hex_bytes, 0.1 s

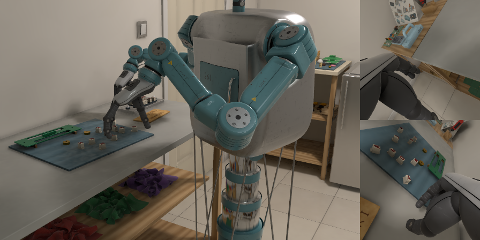R -248 478 1748, 0 100 1, -61 0 -79, 16, tips 15 25 124, 15 68 126, 6 44 74. L -140 359 1043, 0 100 0, 84 0 54, 96, tips 15 12 123, 21 -106 124, 4 -106 125. Base. Camera 1406, 0 31 95, 100 0 0

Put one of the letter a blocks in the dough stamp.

84494882E7FE804614D7A800800800800800800800800800800800800800800800000800800800800800800800800800800800800
